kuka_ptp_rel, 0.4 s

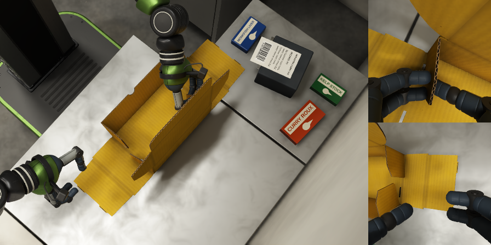R joints 25 -2 96 62 -105 61, 481 -229 901, 34 36 -87, 17 -93 -31, 39, tips 0 -29 129, 12 28 131, -12 28 131. L joints -7 -7 88 51 -43 78, 545 117 819, 53 1 -85, 29 -94 18, 0, tips 0 8 129, 12 -7 129, -12 -9 130. Torso joints 721. Base. Camera 764 -189 2030, -16 19 -97, 76 65 1

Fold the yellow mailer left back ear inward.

R: PTP_REL {A1 -1.72, A2 3.30, A3 -9.45, A4 3.11, A5 16.96, A6 36.69}
R: GRIP(39.8)
L: PTP_REL {A1 0.00, A2 -0.04, A3 0.05, A4 0.01, A5 0.00, A6 -0.01}
